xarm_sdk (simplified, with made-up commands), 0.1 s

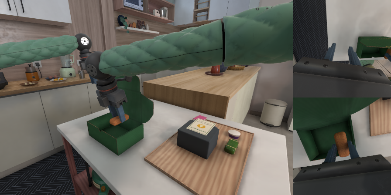R 717 140 126, 25 -9 -96, -32 -95 0, 35. L 907 408 214, 6 -16 -99, -51 -85 11, 40. Base. Camera 305 -138 364, 89 34 -31, 36 -93 -1
right.set_servo_cartesian([716.8, 139.9, 126.0, -180.0, -15.3, -18.9])
right.set_gripper_position(274)
left.set_servo_cartesian([907.3, 408.4, 213.7, 173.7, -7.5, -30.0])
left.set_gripper_position(307)
base.move(0.0, 0.0, 0.0)

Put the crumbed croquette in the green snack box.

right.set_servo_cartesian([719.5, 138.4, 103.9, -180.0, -15.2, -18.9])
right.set_gripper_position(269)
left.set_servo_cartesian([907.4, 408.6, 213.5, 173.7, -7.5, -30.0])
